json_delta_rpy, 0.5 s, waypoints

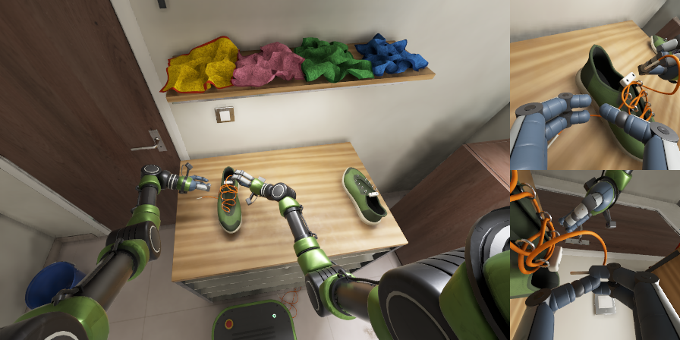R 637 4 1051, 56 81 14, -25 1 97, 0, tips 0 -2 128, 12 1 131, -12 1 130. L 648 115 990, 29 -71 -64, -73 -60 34, 10, tips 0 14 129, 12 -13 131, -12 -13 131. Base. Camera 108 -11 1787, 59 -9 -80, -15 -99 0

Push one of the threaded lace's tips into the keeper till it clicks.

{"right": {"position": {"x": 6.0, "y": 9.8, "z": -1.5}, "rotation": {"roll": 0.5, "pitch": -0.1, "yaw": -0.1}, "thumb": {"thumb_x": 0.0, "thumb_y": 4.0, "thumb_z": -2.0}, "index": {"index_x": 0.0, "index_y": -4.0, "index_z": -3.0}, "middle": {"middle_x": 0.0, "middle_y": -4.0, "middle_z": -2.0}}, "left": {"position": {"x": -0.5, "y": 0.1, "z": 0.2}, "thumb": {"thumb_x": 0.0, "thumb_y": 0.1, "thumb_z": -0.1}, "index": {"index_x": 0.0, "index_y": 0.5, "index_z": -0.1}, "middle": {"middle_x": 0.0, "middle_y": 0.4, "middle_z": -0.1}}, "base": {"forward": 0.1, "left": 0.0, "turn_left": 0.0}}
